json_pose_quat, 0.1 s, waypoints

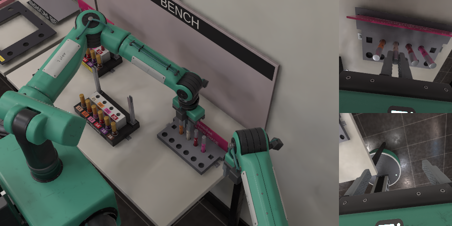R 460 -295 281, 0 0 -100, 0 -100 0, 110. L 574 64 97, 0 0 -100, 7 -100 0, 12. Camera -82 -697 1434, 38 50 -78, 78 -63 -3
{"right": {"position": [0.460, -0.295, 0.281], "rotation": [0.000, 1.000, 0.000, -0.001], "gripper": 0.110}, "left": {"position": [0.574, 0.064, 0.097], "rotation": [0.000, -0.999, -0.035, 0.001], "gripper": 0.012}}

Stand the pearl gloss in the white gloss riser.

{"right": {"position": [0.460, -0.295, 0.282]}, "left": {"position": [0.559, 0.062, 0.133], "rotation": [0.002, -0.999, -0.040, 0.001], "gripper": 0.000}}
